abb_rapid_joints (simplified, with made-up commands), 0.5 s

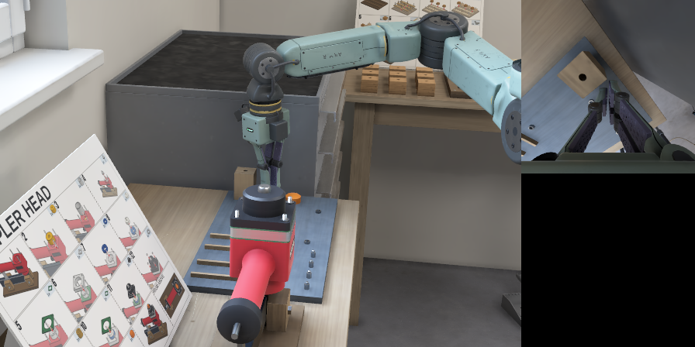R joints 84 104 -97 95 -79 87 64, 636 -335 42, -7 -6 -100, -81 -58 9, 2. Torso joints 601. Base. Camera 843 1219 628, -11 -93 -34, -99 11 3
MoveAbsJ [84.4,103.7,-96.9,95.5,-79.3,86.6,63.9], v10, fine, tool0;
g_MoveTo 2.2;
Set_torso [601.0];
Set_base [0.0,0.0,0.0];

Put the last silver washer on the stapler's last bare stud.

MoveAbsJ [86.8,101.5,-97.1,97.8,-81.1,82.5,64.2], v40, fine, tool0;
g_MoveTo 6.1;
Set_base [0.1,0.0,0.0];
